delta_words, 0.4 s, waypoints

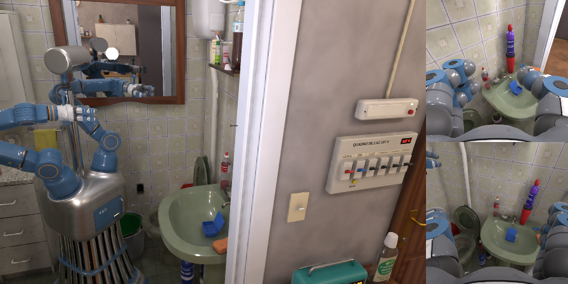R -501 330 1122, 83 7 56, 56 -4 -83, 115, tips 0 -72 116, 15 70 117, -15 70 117. L -352 339 1551, 91 13 -40, -41 5 -91, 47, tips 0 35 115, 15 -34 117, -15 -34 117. Camera 1701, 1 37 93, 100 -4 0

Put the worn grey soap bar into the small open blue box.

R right 0 L right 146 down 46 away 21 tipaway 12 ccw 5 tipleft 10 open 1t500500500i500500501m500500501
